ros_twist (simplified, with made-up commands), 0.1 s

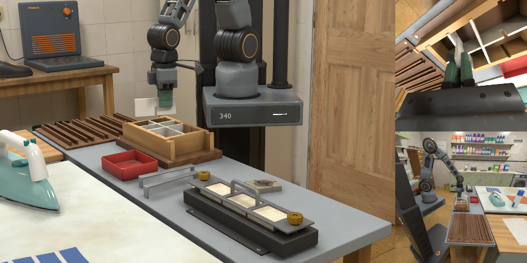R 276 -232 127, 0 -1 -100, 97 23 -1, 5. Base. Camera 1791 -193 460, -96 3 -27, 4 100 -2

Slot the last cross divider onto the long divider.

twist: {linear: {x: 0.185, y: 0.137, z: -0.036}, angular: {x: -0.02, y: -0.01, z: 0.86}}
gripper: {position: 0.000}
cmd_vel: {linear: {x: 0.000, y: 0.000}, angular: {z: 0.00}}
